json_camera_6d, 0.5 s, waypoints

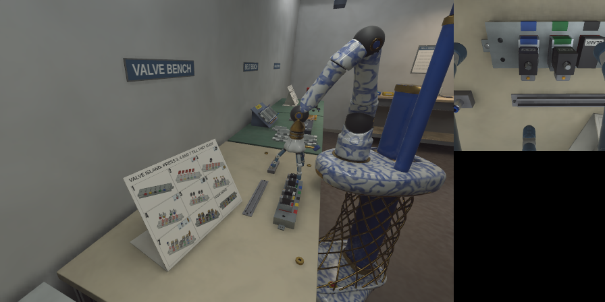R 298 79 974, -1 92 38, -80 22 -55, 142, tips 0 -79 147, 70 40 147, -70 40 147. Base. Camera 565, 1 -92 -38
{"arm": {"position": [0.298, 0.079, 0.974], "rotation": [0.593, 0.316, -0.740, -0.805, 0.219, -0.552], "gripper": 0.142, "thumb": [0.000, -0.079, 0.147], "index": [0.070, 0.040, 0.147], "middle": [-0.070, 0.040, 0.147]}, "base": [0.000, 0.000, 0.000]}

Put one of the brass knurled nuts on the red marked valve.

{"arm": {"position": [0.305, 0.097, 0.931], "rotation": [0.720, 0.271, -0.639, -0.694, 0.268, -0.668], "gripper": 0.106, "thumb": [0.000, -0.063, 0.147], "index": [0.051, 0.030, 0.147], "middle": [-0.050, 0.029, 0.147]}, "base": [0.000, 0.000, 0.000]}
